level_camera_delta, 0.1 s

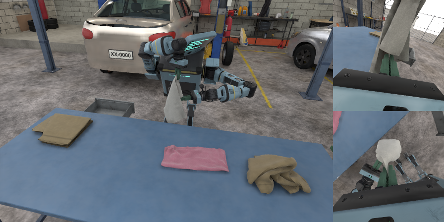R 80 474 1217, 1 100 0, -80 0 60, 3. L 114 615 1200, -99 11 -11, -11 -1 99, 2. Base. Camera 1588, 1 51 86, 100 -2 0

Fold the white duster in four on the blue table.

R500500500500500500502 L501500500500500500498
